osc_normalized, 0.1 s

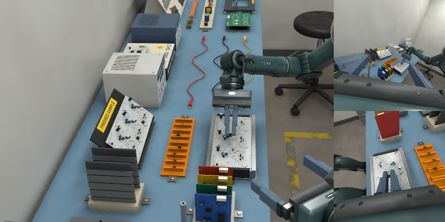R 405 -142 81, 6 69 -72, 100 -8 0, 7. L 335 330 320, 55 -83 -7, -84 -55 0, 110. Base. Camera 467 989 881, 9 -84 -54, -100 -7 -5

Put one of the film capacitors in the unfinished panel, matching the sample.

[-0.061, 0.014, -0.031, 0.000, 0.000, 0.000, 1.00, 0.000, 0.000, 0.000, 0.000, 0.000, 0.000, -1.00, 0.000, 0.000, 0.000]
